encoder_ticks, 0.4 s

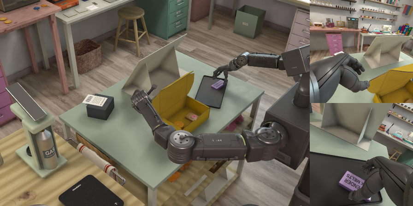R joints 73 59 -86 69 96 -37 13, 631 -379 849, 2 31 -95, 100 -5 0, 62, tips 13 2 105, 18 76 105, 4 77 105, -11 77 102, -23 78 91. L joints 91 52 -88 75 116 -42 27, 659 215 1031, -1 -71 -71, -100 0 1, 26, tips 12 -20 104, 18 -59 105, 3 -58 105, -11 -59 102, -23 -61 92. Torso joints 675. Base. Camera -224 1139 2027, 52 -58 -62, -74 -68 1
2875,2724,1071,2835,3140,1629,2193,62,13,2,105,18,76,105,4,77,105,-11,77,102,-23,78,91,3081,2642,1042,2902,3366,1572,2357,26,12,-20,104,18,-59,105,3,-58,105,-11,-59,102,-23,-61,92,675,0,0,2048

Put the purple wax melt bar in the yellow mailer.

2840,2708,1076,2811,3148,1659,2173,57,13,4,105,18,76,106,4,75,105,-11,76,102,-23,77,91,3081,2643,1043,2903,3366,1573,2357,26,12,-20,105,18,-59,105,3,-58,105,-11,-59,102,-23,-62,92,675,0,0,2048
